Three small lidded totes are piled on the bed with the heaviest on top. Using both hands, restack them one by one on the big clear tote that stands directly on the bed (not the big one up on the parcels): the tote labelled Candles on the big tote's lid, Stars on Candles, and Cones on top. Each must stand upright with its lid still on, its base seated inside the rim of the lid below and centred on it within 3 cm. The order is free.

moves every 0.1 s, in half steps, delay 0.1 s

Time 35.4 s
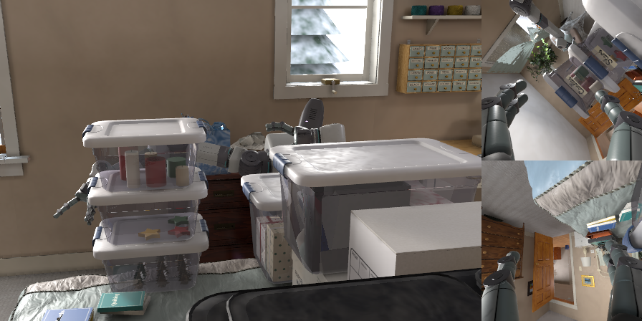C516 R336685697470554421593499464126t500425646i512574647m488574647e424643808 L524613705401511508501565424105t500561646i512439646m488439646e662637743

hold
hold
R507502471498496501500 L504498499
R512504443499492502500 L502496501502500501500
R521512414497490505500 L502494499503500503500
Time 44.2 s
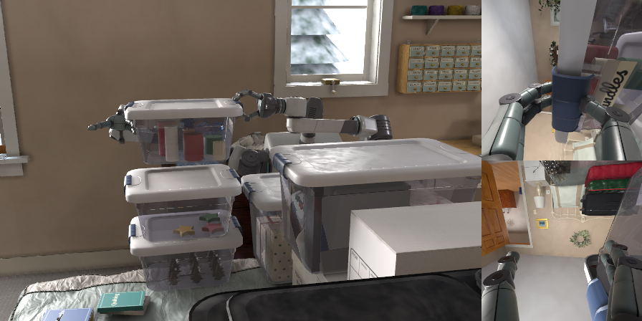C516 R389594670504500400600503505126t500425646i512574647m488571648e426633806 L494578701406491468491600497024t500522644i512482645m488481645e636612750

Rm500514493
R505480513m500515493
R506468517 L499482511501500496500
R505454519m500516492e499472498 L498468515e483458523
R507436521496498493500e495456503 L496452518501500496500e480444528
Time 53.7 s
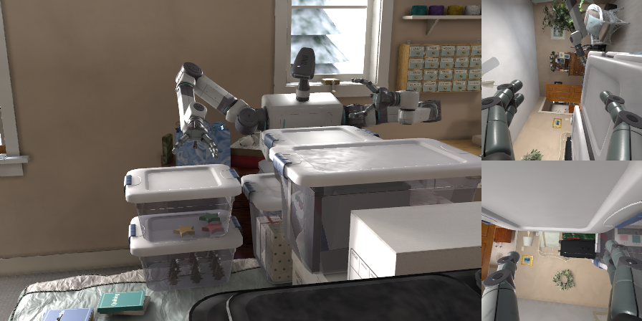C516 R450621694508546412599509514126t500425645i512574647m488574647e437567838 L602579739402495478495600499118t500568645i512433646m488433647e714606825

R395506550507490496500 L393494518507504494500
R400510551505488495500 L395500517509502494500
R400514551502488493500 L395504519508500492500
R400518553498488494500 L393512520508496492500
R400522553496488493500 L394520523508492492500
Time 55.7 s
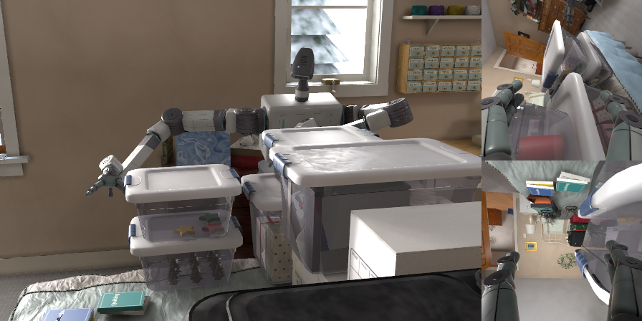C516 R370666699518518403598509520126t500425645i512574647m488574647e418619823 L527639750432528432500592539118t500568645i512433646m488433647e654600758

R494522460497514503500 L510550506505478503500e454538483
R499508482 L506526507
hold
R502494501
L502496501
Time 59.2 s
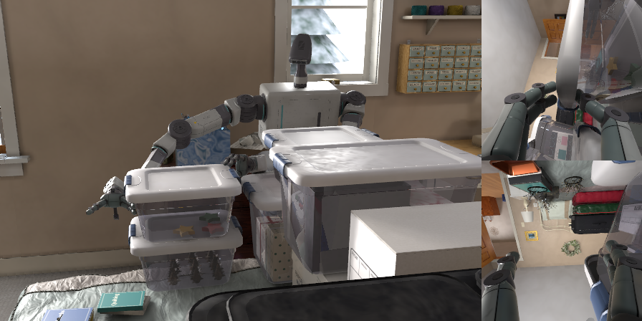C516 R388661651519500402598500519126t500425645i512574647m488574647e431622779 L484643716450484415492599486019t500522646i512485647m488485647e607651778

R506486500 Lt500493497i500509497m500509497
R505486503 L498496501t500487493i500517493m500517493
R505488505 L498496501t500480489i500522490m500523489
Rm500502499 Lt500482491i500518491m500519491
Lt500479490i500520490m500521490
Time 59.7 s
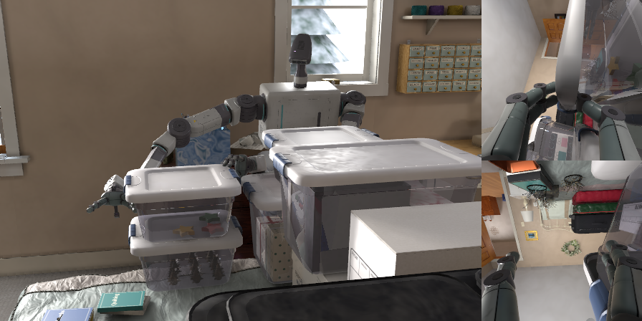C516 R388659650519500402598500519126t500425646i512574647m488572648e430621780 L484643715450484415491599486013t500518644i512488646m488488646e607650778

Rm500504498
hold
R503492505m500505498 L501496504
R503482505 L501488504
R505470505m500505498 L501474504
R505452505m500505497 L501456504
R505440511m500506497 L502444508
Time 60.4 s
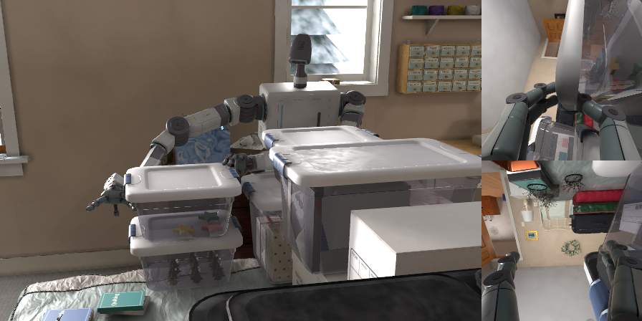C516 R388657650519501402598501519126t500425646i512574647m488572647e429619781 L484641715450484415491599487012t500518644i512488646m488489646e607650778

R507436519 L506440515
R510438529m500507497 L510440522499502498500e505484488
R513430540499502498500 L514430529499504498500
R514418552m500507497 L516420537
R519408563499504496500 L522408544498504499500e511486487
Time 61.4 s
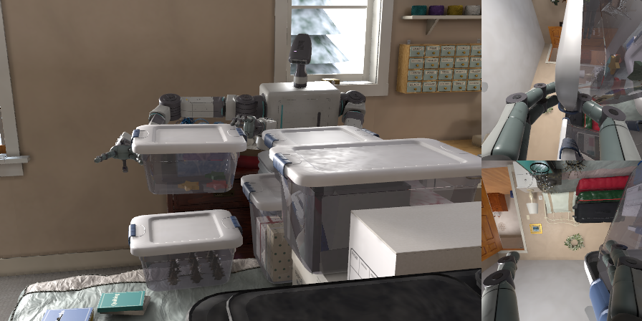C516 R392617674511500401599501511126t500425646i512574647m488573647e417597822 L493601731444485419491599488012t500518644i512488646m488489646e614643771

R524402576499506498500m500509496 L536404544498510499500e511472480
R525408572499506496500 L535408540499508498500e508470481
R524416568499506496500 L533414539499508498500e504470484
R522424560499506498500 L528426534499508498500e503472487
R518434553499504498500m500510495 L524438529500508500500e503476489
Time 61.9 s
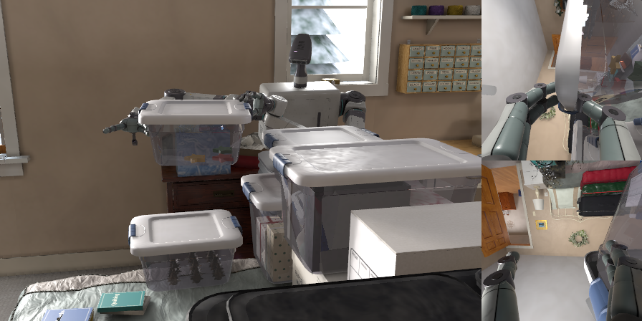C516 R397596691504500400600501504126t500425646i512574647m488573648e420595843 L501581741438485423490599488012t500518644i512488646m488489646e617637768

R517448541499502498500 L521448524
R512468524 L512468515498504499500
R509484510499500496500m500511494
hold
L500494500499500498500
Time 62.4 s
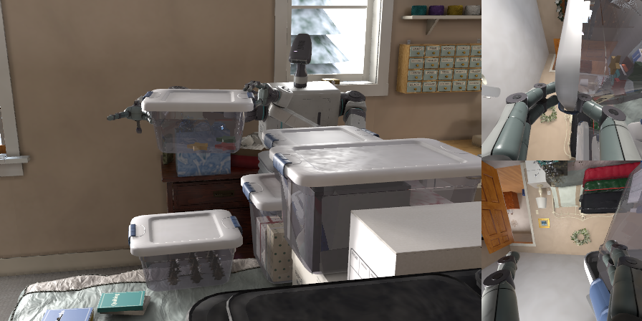C516 R398590696502500400600501502126t500425646i512574647m488572647e422593849 L504575744436484425489599488012t500518644i512488646m488489646e618635767

L501494502
Rm500512495
hold
hold
L501494502
R505488503e497490495 L499488502e498486501
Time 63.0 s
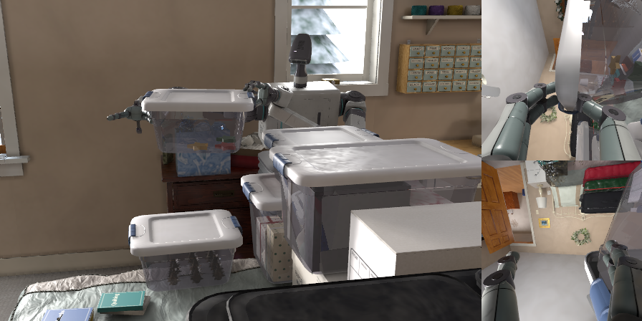C516 R398590696501500400600501501126t500425646i512574647m488573647e422594849 L504574744436484424489599488012t500518644i512488646m488489646e617635767

R505476505e495484495 L499476504e499474502
R506462507m500512495e493474498 L500464506e502460506
R508454506e491468496 L500456506498500499500e504452509
R507444504498498499500e490460494 L501446504e505444511
R507440502e490452494 L501442502e503440512
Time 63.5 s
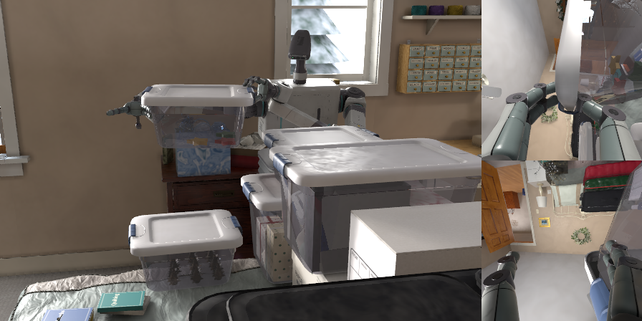C516 R398584697501500400600501501126t500425646i512574647m488574647e421590849 L503568745437484424489599488012t500518644i512488646m488489646e618629768

R507442502m500512494e492448494 L500442500e503442510
R506446500e492452494 L500446500e503444510
R506450500e492456494 L502452499e504446509
R506456500m500512493e492458494 L502458499e507450511
R506450500e492454494 L500452500e504446509
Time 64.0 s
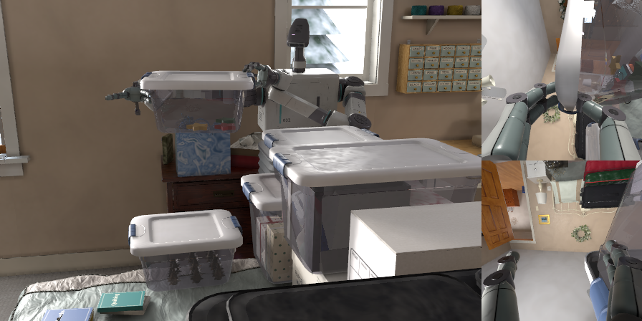C516 R398571697501499400600501501126t500425646i512574647m488574647e419580850 L503555745437484424489599488012t500518644i512488646m488489646e619615771

R509450502e492454494 L501452502e504446509
R509452502e495454495 L501452502e504448507
R509454502e495456495 L502454499e504450507
R508452500e494454493 L502454499e502450508
R508452500e494452493 L500454500e502448508
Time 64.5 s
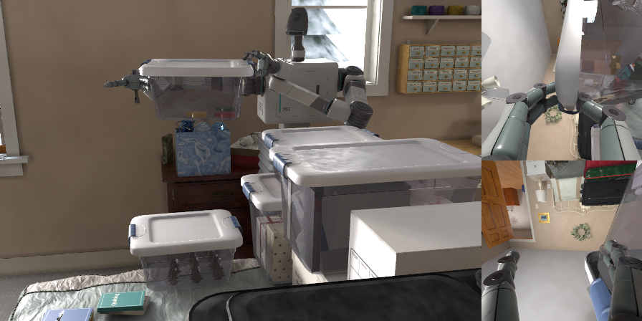C516 R398559697501499400600501501126t500425646i512574647m488574646e418568850 L504543745437484424489599488012t500518644i512488646m488489646e621600773

R508448500m500511495e494450493 L500450500e500444506
R507452502e497452495 L500452500t500480491m500520490e502448506
R507454502e497452495 L500454500e499450504
R509454502e497452495 L500454500e499450504
R508454500501498498500e496452493 L502456499e499452504
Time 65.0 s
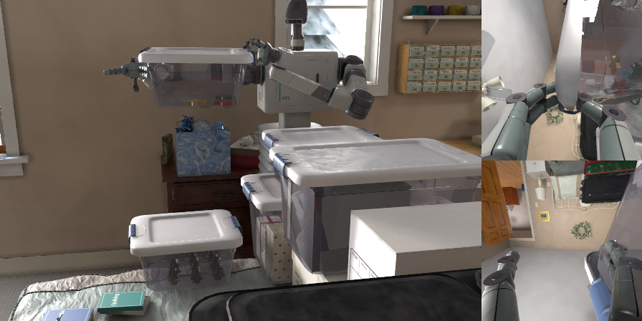C516 R397548697501499400600501501126t500425646i512574647m488574646e417559849 L503532744437484424489599488012t500519644i512488646m488489646e622589775

R508452500e496452493 L502454499e499450504
R508454500m500511495e497450495 L500452500e499448502
R509452502e498454494 L501454502e499450502
R509456502e498456494 L501456502e499452502
R507462502m500511495e499462496 L501464502e501456502
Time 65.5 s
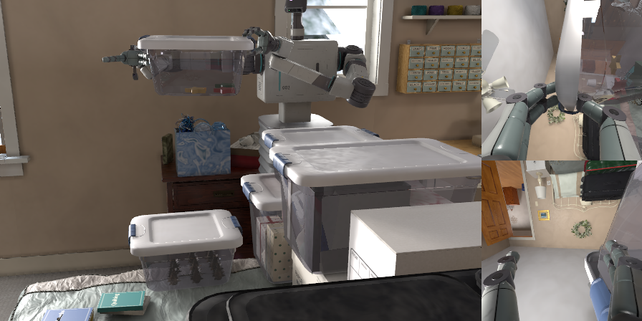C516 R398536696501500400600501501126t500425646i512574647m488574646e416546849 L504521744437484424489599488012t500519644i512489646m488489646e623576776

R509472502e499470496 L501472502e499466502
R509482502e499484496 L501484502e498480501
hold
R507496502 L501496502
hold
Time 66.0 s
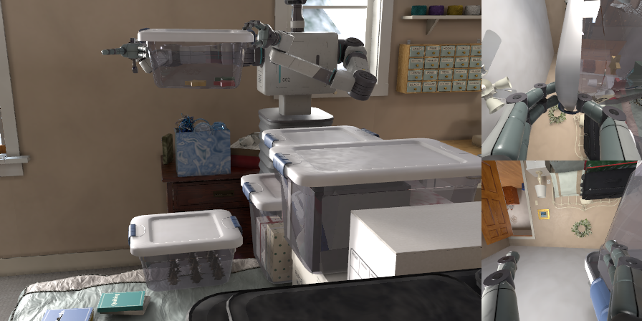C516 R398532696501500400600501501126t500425646i512574647m488574647e416543849 L503517744437484424489599488012t500519644i512489646m488489646e623572777

hold
hold
R512492505 L505492505499502498500
R522488515499500498500 L518488506499504498500
R535484524499502498500m500510496 L534484505499506498500
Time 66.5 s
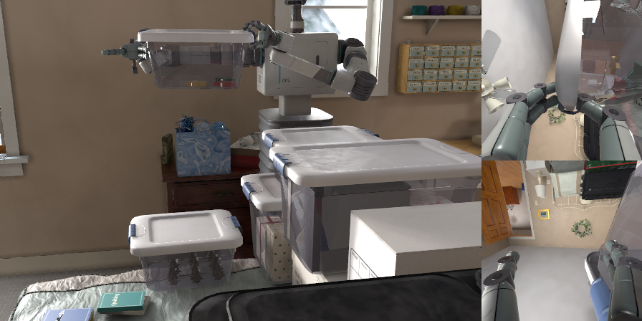C516 R398532696501500400600501501126t500425646i512574647m488574646e416543849 L504517744436484425490599488012t500519644i512489646m488489646e624572777

R550478532499506498500 L555480504498508499500
R565474537499506498500 L571476504498510499500
R583474534499506496500m500510495 L591476499498510499500e588492506
R598478528499506496500 L604478496497510497500e604488512
R609482513499504498500 L612482487e611492523
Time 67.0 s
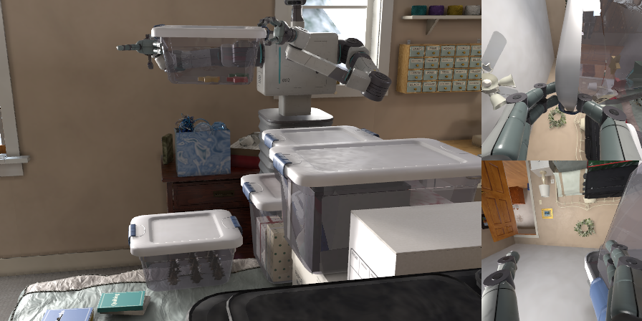C516 R414528705494500400600501494126t500425646i512574647m488574647e419553856 L523512744431484430489599488012t500519644i512489646m488489645e645572779

R616488501499502498500 L616488484497504497500e614494534
R617494488m500509495 L613494483e609496544
R619504481 L611504481e609498554
R619512473m500509495 L609512482497500497500e605502563
R616516470499494498500m500509495 L605516483497498497500e592504569
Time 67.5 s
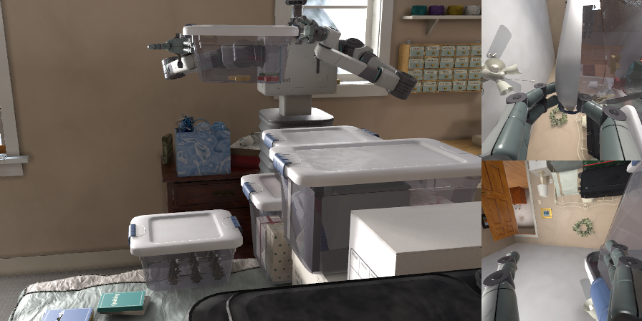C516 R442529701492500400600501492126t500425646i512574647m488575646e417558846 L552513739429484431490599487012t500519644i512489645m488489645e673573792

R615522466499492498500 L602522486497496497500e584506575
R613526464499492498500 L596528487498494499500e576506579
R610532463499490498500m500508496 L593534490498494499500e567508582
R608538462499490498500e497452416 L591538493499492498500
R606542462501488498500e502448413 L585542494499492498500
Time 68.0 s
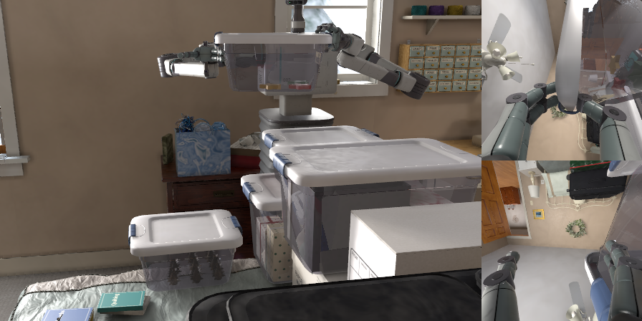C516 R466536692497500400600501497126t500425646i512574647m488574646e416553831 L574521735433483428491599486012t500519644i512489645m488490645e689576808

R606546462501488498500e509450407 L582544497498492499500
R604548463499488498500 L579550500498490499500
R600550464499488498500m500508497 L575550503499490496500
R598554464501486498500 L572554506499490496500
R595554467501486498500m500507497 L566554508499488498500
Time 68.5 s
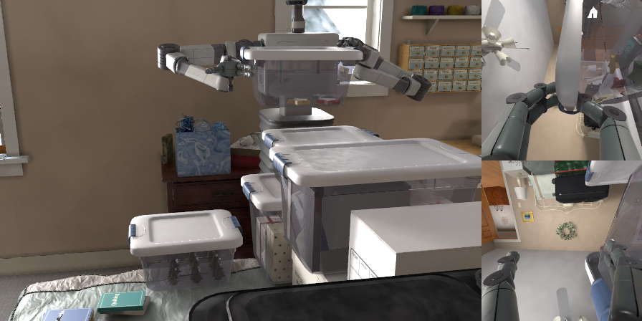C516 R493551681507500400600501507126t500425646i512574647m488575646e420541804 L596535734440484422492599485012t500519644i512489645m488490645e700582836

R584552474499486498500 L555552513499488498500
R577552478499486498500 L547552515499490498500
R565550481501488498500m500507497 L537548515498492499500
R556548485501490498500 L531548515498492499500
R545546490499490498500 L522546515499492496500
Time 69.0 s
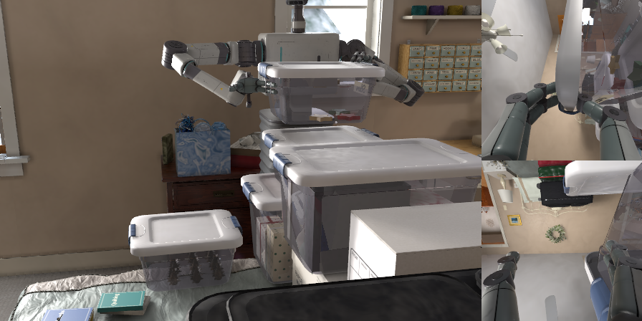C516 R509563675515500401599501515126t500425646i512574647m488574647e427540790 L608548737447483417493599485012t500519644i512489645m488490645e698589851

R535544493499492498500 L518544512499494496500
R524542496e517520479 L509540510
R515538500501496498500 L503536505499498498500
R507536502m500507497 L499532504
R505532503 L499526502
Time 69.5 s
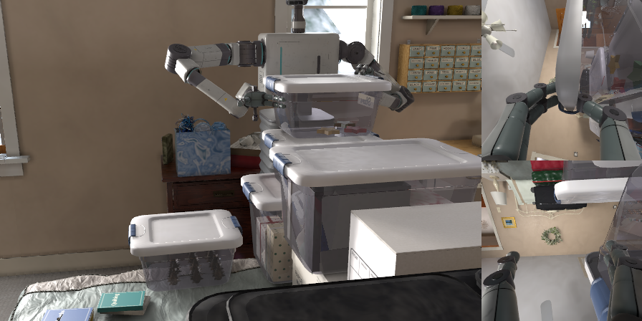C516 R515576673519500402598501519126t500425646i512574647m488574647e432544783 L611560738450484415494599484012t500519644i512489645m488490645e689600863

R503530503 L499518502
R501524504m500506497 L499506502
R501514504 L499502504
hold
R501504502
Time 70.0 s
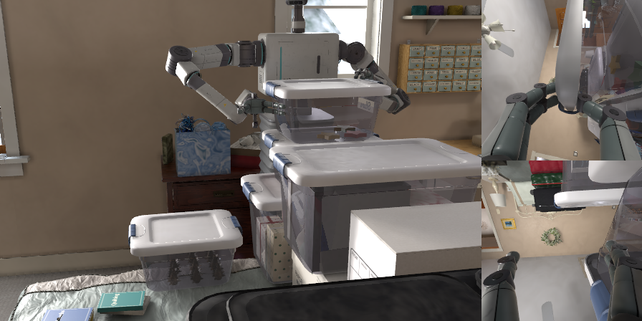C516 R515581673519500402598499519126t500425646i512574647m488576646e432546782 L611562738450483415494599484012t500519644i512489645m488489645e687602865

Rm500504498
L501498502500500500500
Rm500503498
Rm500502499
hold
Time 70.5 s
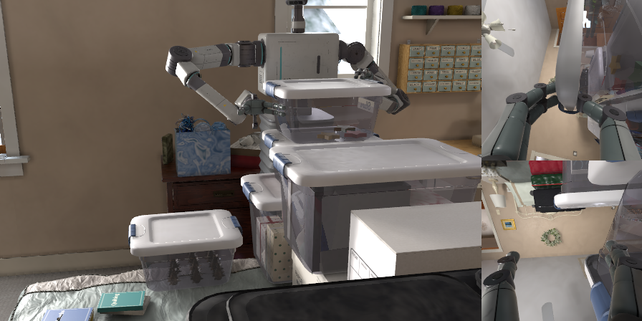C516 R515581673520500402598499520126t500425645i512574647m488576645e432546782 L611562738451483415494599484012t500519644i512489645m488489645e687602865

Lt500483494i500517492m500517492
R499496504m500501500 Lt500493498i500507497m500508497
R496496509 Lt500501500i500499500m500499500
R493496512m500501500 Lt500501500
R490498511m500499500 Lt500502500i500499500m500499500
R490498511m500497501 Lt500502500i500499500m500499500
R493498512 L501502502499502498500t500505500i500495500m500495500
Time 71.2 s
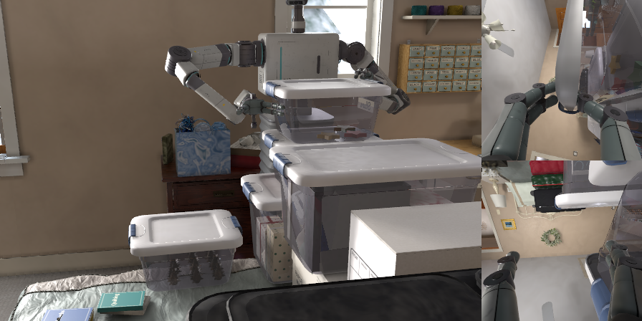C516 R513581675520500402598500520126t500425645i512574647m488576646e431546784 L611562738450483415494599484017t500521644i512486646m488487646e687602865

R493496512 L503502503t500514501i500484500m500483500
R493496512 Lt500522501i500480500m500480500
R493496512 Lt500521501i500479500m500478500
R493496512 L503496503t500518500i500481500m500480500
Lt500516500i500481500m500481500
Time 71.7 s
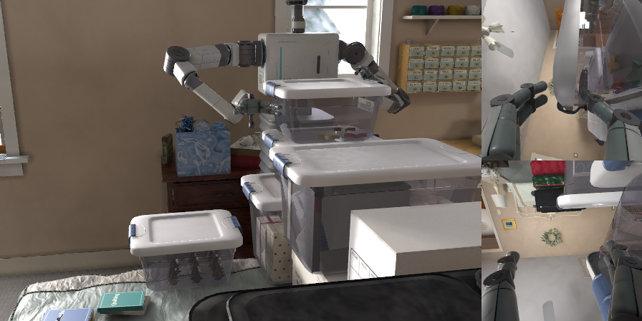C516 R512581677520500402598500520126t500425645i512574647m488575646e429546786 L611563738449484415495599484056t500541645i512467646m488467646e687601865

L505498505t500517500i500481500m500481500
L509498510t500515501i500481500m500482500
R501496504 L513496517i500486500m500486500
R488496518 L526496530t500505500
R472496534 L542496541t500501500
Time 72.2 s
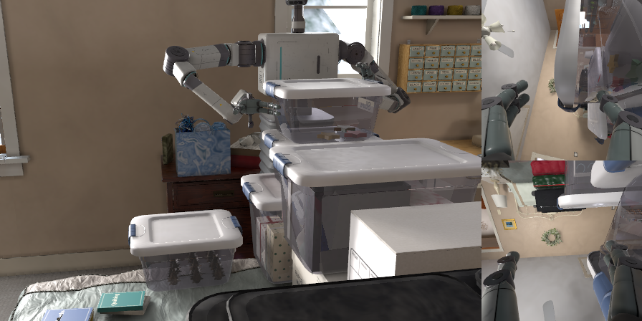C516 R511581678520500402598500520126t500425645i512574647m488575646e428546788 L613563740449484415495599484110t500565646i512438647m488438647e688600870

R450494554507504502500 L551480536494500500500
R429492570514506505500 L552456524487500497500
R416490574520508507500 L544432503482498494500
R412490566522510507500 L530418488482496494500
R408490561524512506500 L510410477485496498500t500499500
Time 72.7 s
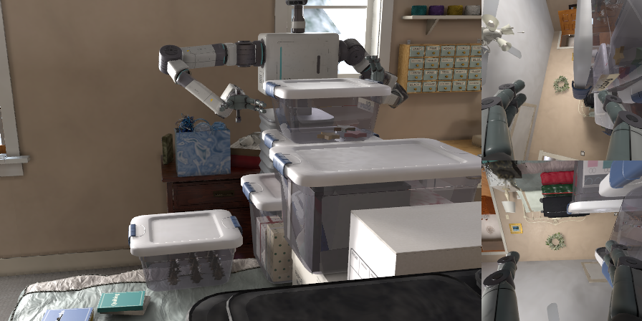C516 R494580693515511402599501515126t500425645i512574647m488575646e418545813 L625553746449478417498597476112t500566646i512436647m488436647e690595876

R407492557524512504500 L490410471490498501500
R409492555519510503500e491502622 L466422472495502505500
R410494550518508504500e499500608 L447434472501504510500
R411496546515506502500e505494598 L429448475505506513500
R410496542515506502500e509482589 L415458477510510514500
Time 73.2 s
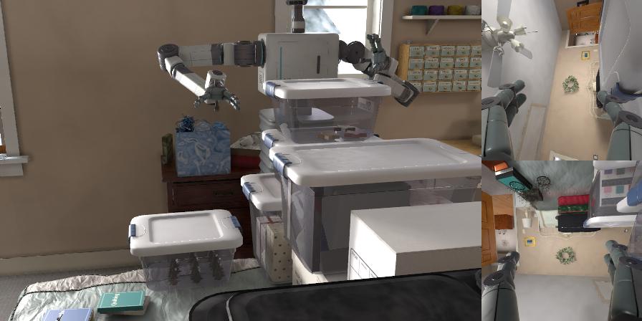C516 R471579706506529405600503507126t500425645i512574647m488575646e415545842 L618534738450472418494595471112t500565646i512436647m488436647e697591853

R411498540513504501500 L404470480514512515500
R408500536510500499500 L396476482519514516500e482486383
R407504532508498498500 L391484487522512513500e475484380
R412504527505496497500 L391490493523510509500
R413504523505492495500 L389492502526508504500
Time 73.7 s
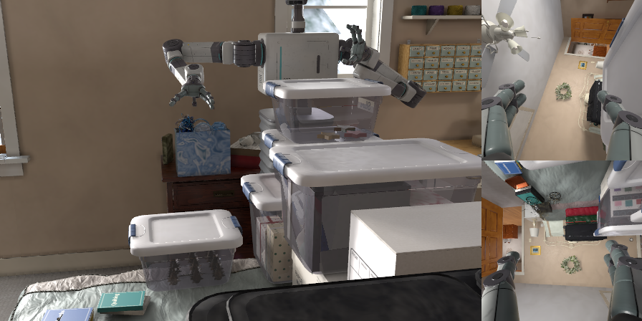C516 R450580715505538408600502506126t500425645i512574647m488574646e418540858 L595528733446475420480597484112t500565646i512436647m488436647e693588830

R413508516504490493500 L390496508529504499500
R416510510502488493500 L394502515531500494500
R421512500500488494500 L402506519531496492500e423468394
R426514492501488496500 L407512522529492490500e412470401
R431516487501488496500 L411516523527488491500e398474411
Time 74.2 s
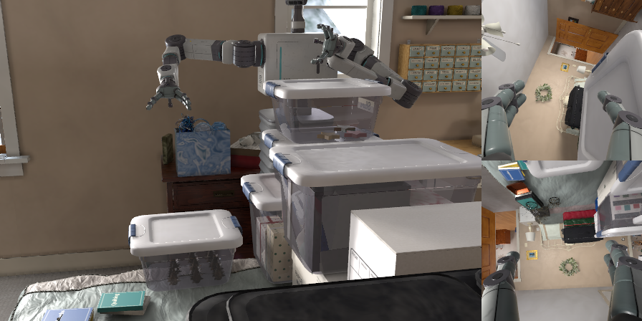C516 R427583718515540409599496515126t500425645i512574647m488574646e420536863 L567528734444496417481598508112t500565646i512436647m488436647e677583801

R425520482501490496500 L408524528525484492500e379480418
R423522475500490494500 L405532531520480491500e366482430
R420526469499492496500 L405546531514474490500e362488445
R421526465495494497500 L408554528506470492500e364492463
R424528464494496500500 L413564525497470495500e379500480
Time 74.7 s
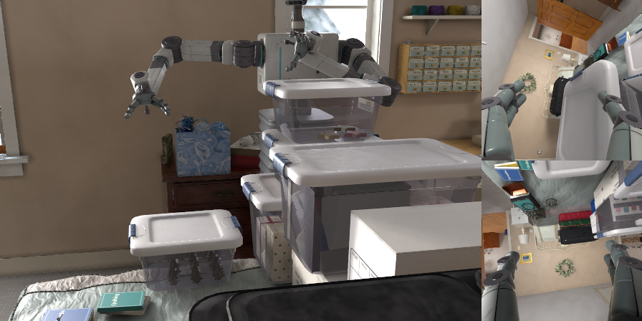C516 R408589711526539412597492524126t500425645i512574647m488574646e417538851 L543537740458516411486596524112t500565646i512436647m488436647e647579782

R426526463494498500500 L421574521491470496500e393504493
R429526465494502502500 L428584517483474498500
R433524466495504503500 L435588513476478502500
R436524467496508507500 L443596511472484503500e442520515
R438520469496510509500 L449598509468490504500e450516515
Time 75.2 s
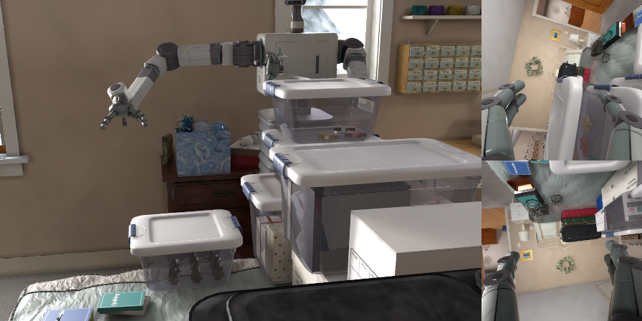C516 R387598700527534410596494526126t500425645i512574647m488574646e415545831 L521559744483504402483598507112t500565646i512436647m488436647e620582781

R439518472499512511500 L454602508466496505500e458518515
R442516474501512510500 L459604509464502505500e463532524
R444516477501514510500 L468604511465508507500e474546534
R447514479501514512500 L472600513467514507500e483548538
R457512484501514512500 L483588515472516503500e491544536
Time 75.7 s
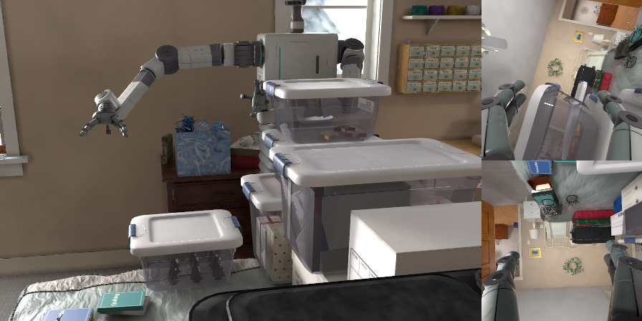C516 R370604692515535407599502516126t500425645i512574647m488574646e417546817 L510585746484473405478595477112t500565646i512436647m488436647e612591788

R468508488503512510500 L489568515478516502500e494530524
R484502494 L497540511488512501500
R494498500501504502500
L501498502
hold
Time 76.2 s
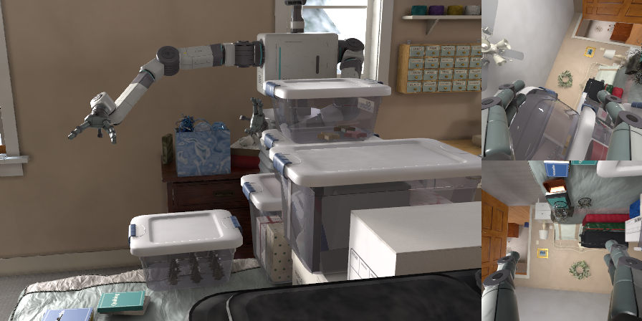C516 R364606689506537407599507510126t500425645i512574647m488574646e418547813 L507598748476460411474591467112t500565646i512436647m488436647e612595791

hold
R505498505 L503498503
R505502503e502510493 L503504503e494508502
R503510503e502518493 L503514503e494516502
R503520503e502528491 L502522501e494526502
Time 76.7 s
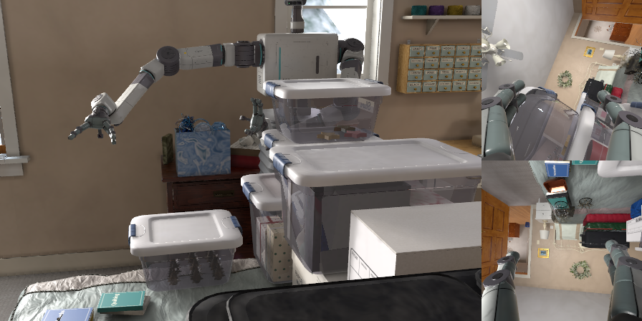C516 R364608690506537407599508510126t500425645i512574647m488574646e418548813 L507599748476461411474591467112t500565646i512436647m488436647e612596791

R503526503e502534493 L502526501e494532500
R503532503e502542493 L502534501e494540500
R503538503e502548493 L503540503e494546500
R503544503e502550491 L502546501e494550500
R503552503e503552487 L502552501e492552502
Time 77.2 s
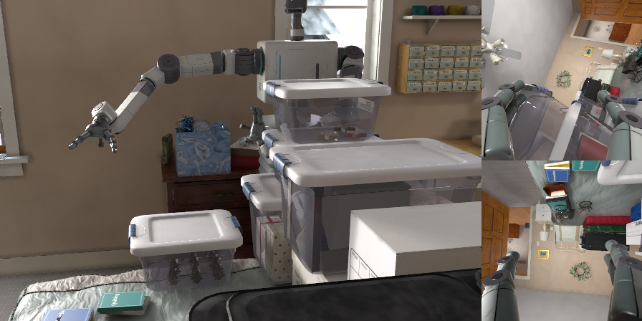C516 R364618690506537407599508510126t500425645i512574647m488574646e418558812 L507610748476461411474591467112t500565646i512436647m488436647e612606791

R504546501e503550489 L501548504e492550502
R503542503e502548491 L501542504e494548500
R503538503e500546494 L503538503e495546497
R503536503e502544493 L502538501e495546495
R503536503e502546491 L502540501e495546495
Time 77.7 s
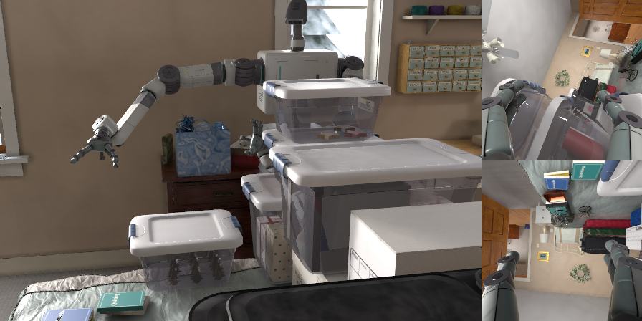C516 R364631689506537407599507510126t500425645i512574647m488574646e418569812 L507622748476461411474591467112t500565646i512436647m488436647e612619790

R501540504e502546491 L502542501e495548495
R501538504e502546491 L503540503e495548495
R503538503e502544491 L501538504e495548495
R503538503500500500500e501542489 L501540502e495550497
R503540503e501544489 L501540502e496554499
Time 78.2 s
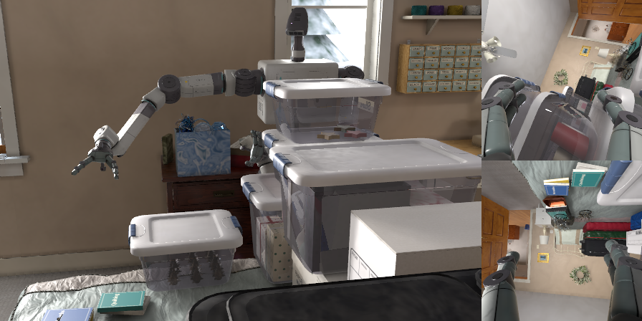C516 R364642690506537407599508510126t500425645i512574647m488574646e418580811 L507633748476461411474591467112t500565646i512436647m488436647e612631789

R503538503e502544491 L503540503e498556501
R502536501500500500500e502542491 L503538503e498556501
R503538503e501542489 L503540503e498554501
R503540503e503542487 L502540501500500500500e498556501
R502536501e501542487 L502540501e498556499
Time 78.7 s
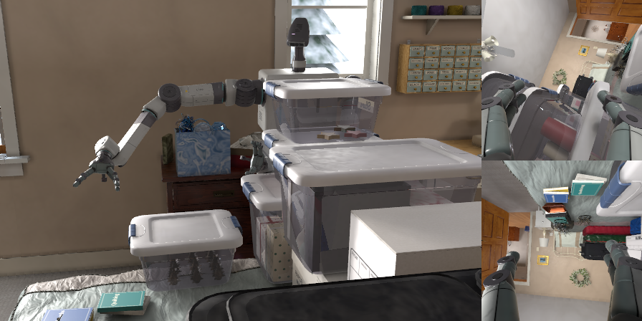C516 R364653690506537407599507510126t500425645i512574647m488574646e418589810 L507644748476461411474591467112t500565646i512436647m488436647e613646789

R501540504e501542489 L502540501e497554495
R502540501e501544489 L501542504e496554493
R503540503e501544487 L501542502e496554491
R503542503e503544487 L501544502e496554491
R501542504e503542487 L502542501501500502500e496554491
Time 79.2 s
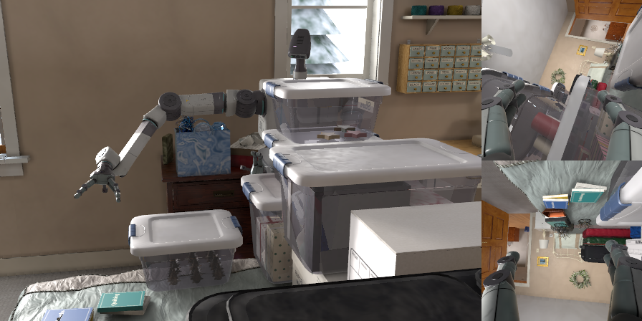C516 R364663690506537407599507510126t500425645i512574647m488574646e418597809 L507655748476461411474591467112t500565646i512436647m488436647e613657788

R502538501e503542487 L503538503e496554491
R503538503e503542487 L503540503e496554491
R503542503e502544485 L501544504e496556491
R502542501e502542485 L501544502e495556489
R501542502e504542484 L502542501e497556488
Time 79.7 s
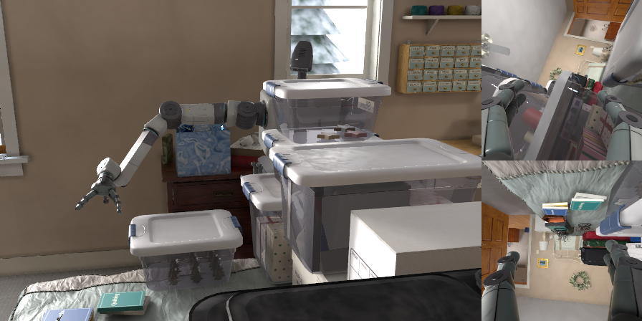C516 R364676690506537407599507510126t500425645i512574647m488574646e418608807 L507667748476461411473591468112t500565646i512436647m488436647e613674784

R502540501e502542485 L502542501e497556488
R503536503500500500500e503540487 L501538502e497554488
R503538503e504540484 L501540504e495558489
R502536501e504540484 L501538504e497558488
R502538501e504542482 L501540502e497560490
